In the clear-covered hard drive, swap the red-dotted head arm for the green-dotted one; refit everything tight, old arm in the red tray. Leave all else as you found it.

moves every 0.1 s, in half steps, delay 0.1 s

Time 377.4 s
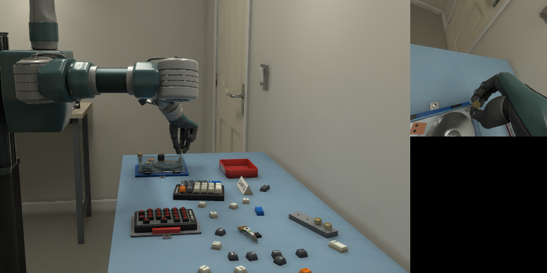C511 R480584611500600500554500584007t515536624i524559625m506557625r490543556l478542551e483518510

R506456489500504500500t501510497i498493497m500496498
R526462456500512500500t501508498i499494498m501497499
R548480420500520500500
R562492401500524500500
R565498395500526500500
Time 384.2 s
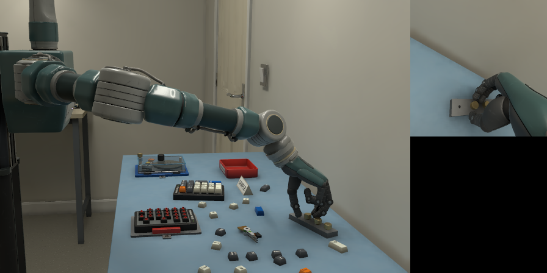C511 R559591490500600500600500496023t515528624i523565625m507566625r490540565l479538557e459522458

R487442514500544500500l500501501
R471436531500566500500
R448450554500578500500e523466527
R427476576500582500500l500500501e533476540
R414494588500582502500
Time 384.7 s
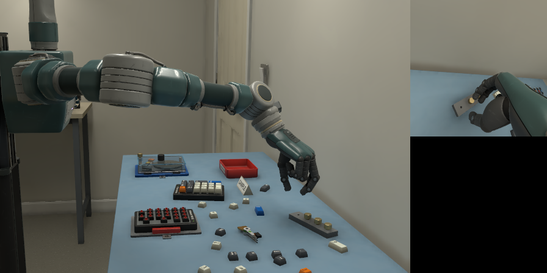C511 R552578498500600500584500446023t515528624i523565625m507566625r490540566l479539559e462515461

R411500592500582502500
R409502593500582502500
R409502593500582502500e548498582
R409500593500582502500e543478587
R409498593500582502500e537456596
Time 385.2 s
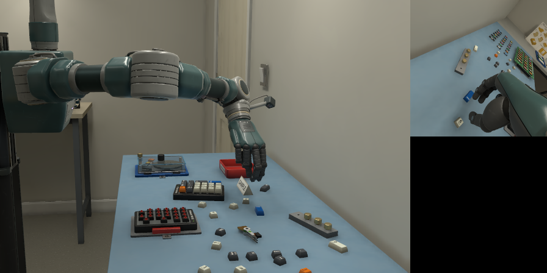C511 R526578525501600500516500401023t515528624i523565625m507566625r490540566l478539559e475512482

R409500593501582504500e529450596
R409500593502584502500e520476578
R409500593502584502500e517506563
R409502591502582502500e514522548
R409500593502582502500e511522537
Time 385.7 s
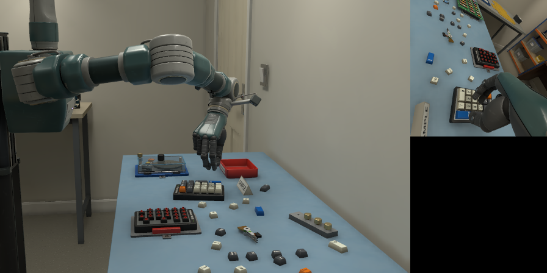C511 R505578547501600500450501413023t515528624i523565625m507566625r490540566l478539559e480506499

R408500595502582502500e508518530
R408500595502582502500e505514524
R409502593503584503500e503512513
R409500593503584503500
R408500595504584501500
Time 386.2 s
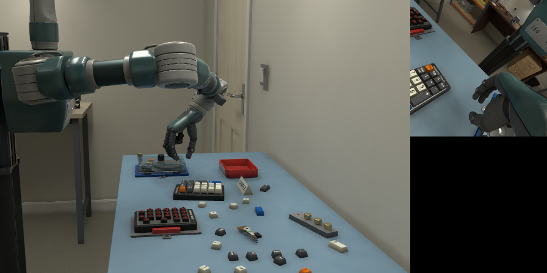C511 R481578571501600499404501472023t515528624i523565625m507566625r490540566l478539559e482510506

R406500595504582501500
R408500595504582501500
R411498594504582501500
R411498594503582503500
R421506581503576503500
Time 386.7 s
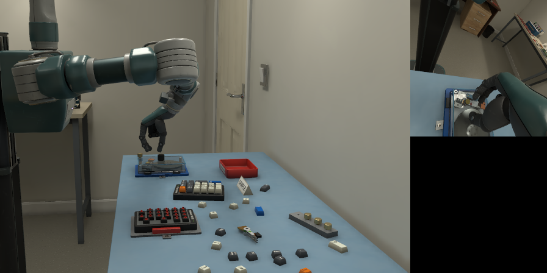C511 R458578595501600499411502545023t515528624i523565625m507566625r490540566l478539559e482508509

R440516563504566501500
R461522539504548501500
R482524517504526501500
R495524505502510500500
R498522502
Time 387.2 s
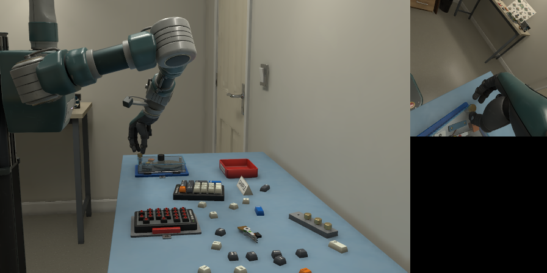C511 R447583606500600500438500579023t515528624i523565625m507566625r490540566l478539559e480497517

R498516502500502500500
hold
hold
Rt500501500i500499500m500499500
R498500502500498500500t500505500i500495500m500495500
R500500502500496500500
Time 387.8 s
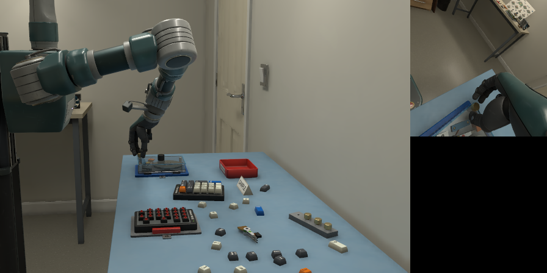C511 R447585607500600500439500579021t515529624i523564625m507565625r490540566l478539559e480498519

R500500502500494500500t500505500i500495500m500494500
R498500500500492500500t500505500i500495500m500494500
R498500500500486500500t500500499i500495500m500494500
R498500502500476498500t500499500i500494500m500497500
R498500502500458500500t501504499i500498499m500498499
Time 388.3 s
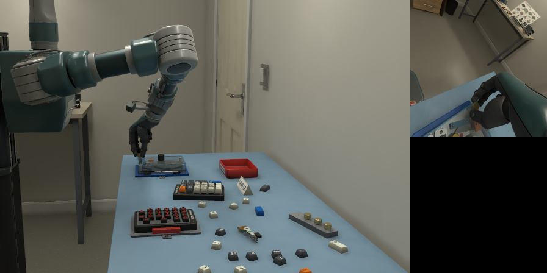C511 R447585606500600500432500573011t515532625i524558626m507558626r490540566l478539559e481501518

R500500502500440500500t501511497i499496498m499495497r500500499l501501499
R500502502498420500500t501517495i498493497m499493496r500500497l501501497
R500502502498406498500t500513496i498493497m499494497
R500500502498400500500t500513496i498492497m500493497r500500497
R499500504498398500500t500514496i498491497r500500497l500500498e487530583
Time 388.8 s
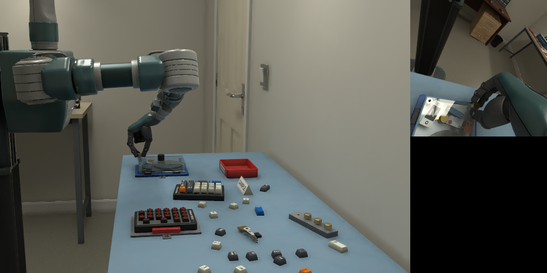C511 R447585606500600500401500514007t516535624i524558626m506557625r490540563l479540557e483514527

R499500504498396500500t500516494i498490496m500492496l500500498
R500500502498398498500r500500497l500501498
R500500502498398498500t499515495r500500497l500501498
R500500502498398498500l500501498
R500500502498398498500
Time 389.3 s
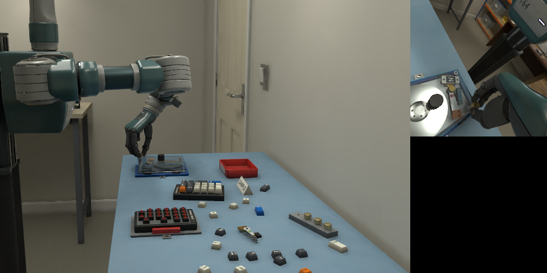C511 R447585607500600500432500427007t516536624i523558625m506557625r490540559l479541554e477518549

R500500502500398498500t498515495r500501498l500501498
R500500502500398498500
R500500502498398498500e492538519
R500500502498398498500r500501499e498542508
R502500500500398498500
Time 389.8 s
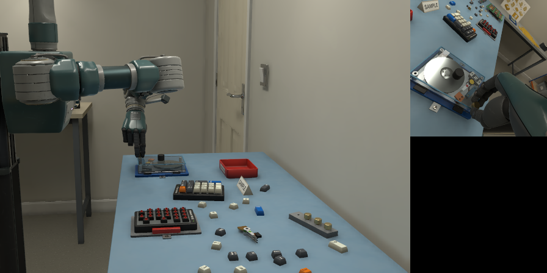C511 R446585607499600500519500402007t515536624i523558625m506558625r490541557l478542551e472519560

R500500500500398498500e503488495
R500500500500398498500i499492497r499502499e512504480
R500500500500398500500e519512469
R500500500500398500500
R498500500500398500500
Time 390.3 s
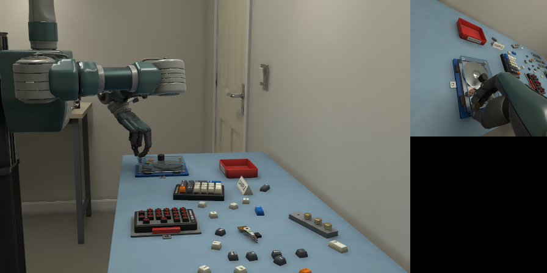C511 R446585607499600500595501468007t514535624i524556625m506557625r490543556l478542551e475519554

R498500500500398500500
R498500500500398500500
R498500500500398500500
R498500500502398500500e535576373
R498500500502398500500e529632353
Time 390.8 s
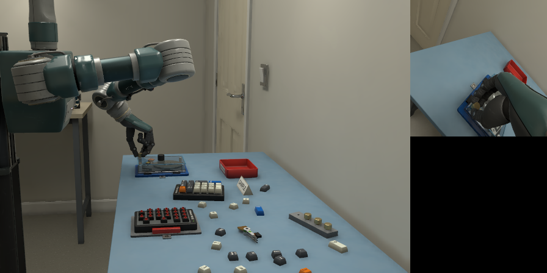C511 R446585607500600499581500558006t513535624i524555624m506558625r490543556l478542551e482515533

R500500498502406500500t502517494i499495498
R498500502500418500500
R500500502500440500500
R500500502502460500500
R499500504502480502500
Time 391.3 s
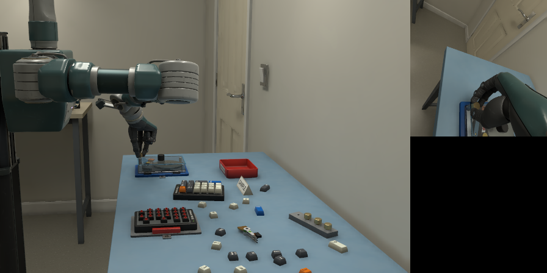C511 R447585606501600500532500595006t515535624i524556625m506557625r490543556l478542551e483520514

hold
R499500504500498500500
R499500504500500500500
R498500502
hold
hold
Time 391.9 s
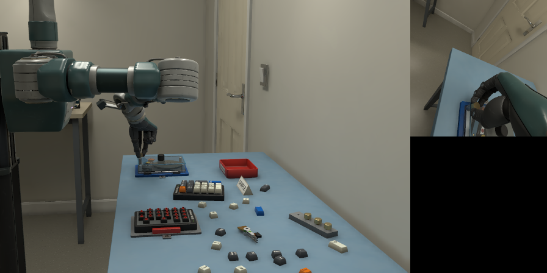C511 R447585606501600500526499597006t515535624i524556625m506557625r490543556l478542551e483519512

hold
R497500503500502500500t500514495i498495499m500493497
R499498504500506500500t500506498i499498499m500497499
R499498504500510500500t500499500i500501500m500501500
R500498502500518500500m500501500
R498498502500536500500t500499500i500502500m500502500
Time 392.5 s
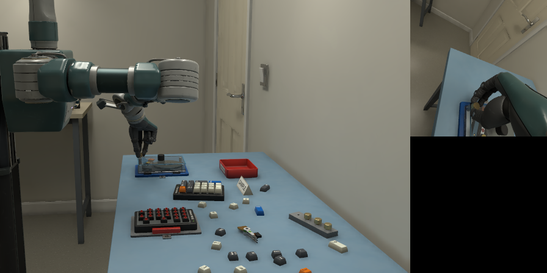C511 R447585607500600500530499595008t514533624i524556625m506558625r490543556l478542551e483519513

R498498502500558500500t500499500i500502500m500502500
R498500502498582500500t500496500i500505500m500505500
R497500503498600500500t501496500i500506500m500505500r500499502l500500503
R497500503500606498500r500498506l501498505
R498502502500608498500t500499500m500502500r500498505l500499503
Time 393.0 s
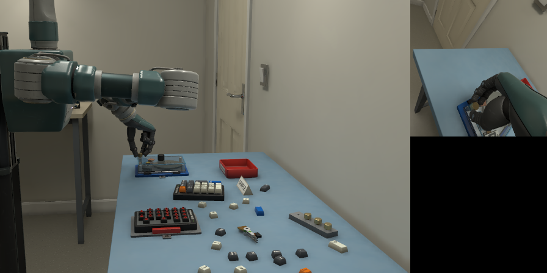C511 R447585607499600500579500561018t515529625i524562625m506563625r490543556l478542552e482527528

R498500502498608498500r500497504l501498505e470510602
R498500502498608500500r500498503e471450598
R498500502498608500500r500499503e472424584
R500500500498610500500l500500502e474438566
R500498500500610500500r500500502e478464546
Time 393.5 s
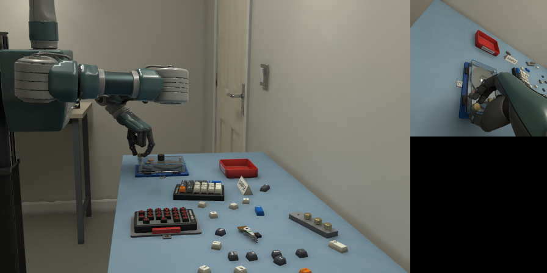C511 R447585607500600501590500457021t515528625i524564625m506565625r490539564l479539558e474521557

R500498500500608500500r500500502e486490528
R498498500500608500500r500501501e493506513
R498500500500608500500r500501501
R498500500502608500500
R498500498502606500500
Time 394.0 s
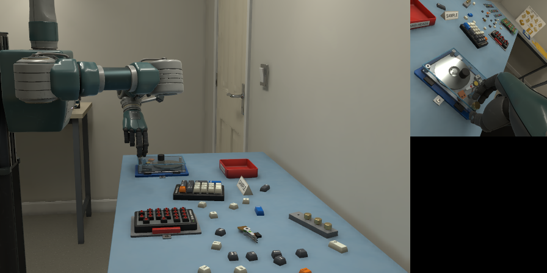C511 R447585607500600500521500402021t515528625i524564625m506565625r490540565l478539559e472522560

R498500498500606498500
R498500498500608498500
R498502498502608500500
R500500498502606500500
R499500496502606500500
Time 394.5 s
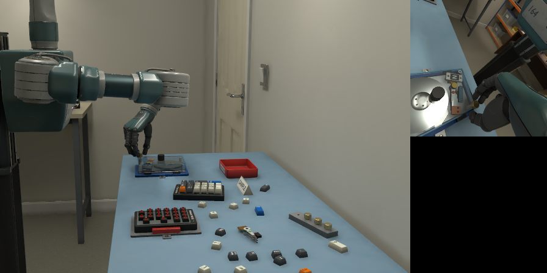C511 R447585607500600500428500430021t515528625i524564625m506565625r490540566l478539559e477528549

R497500497502608498500
R497500497502608498500
R497500497502606500500
R496500499502606500500
R496502499502604500500
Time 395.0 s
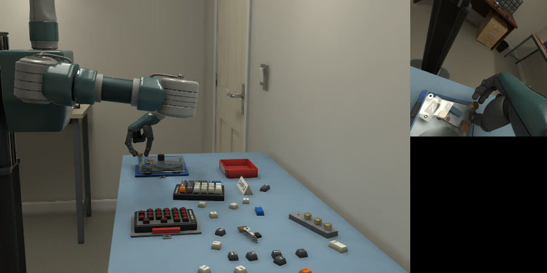C511 R447585607500600500403500523021t515528625i524564625m506565625r490540566l478539559e482530524

R496502499502586498500
R496502499502560498500
R496500501502532500500
hold
hold
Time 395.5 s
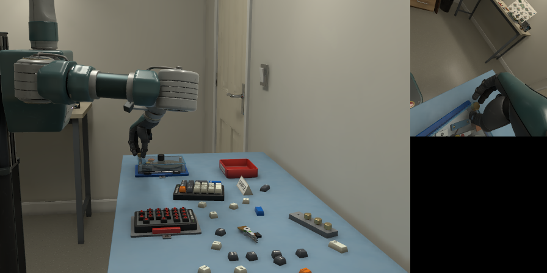C511 R447585606499600500439499579021t515528625i524564625m506565625r490540566l478539559e483524510

hold
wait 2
R498502500
R500504500
hold
hold
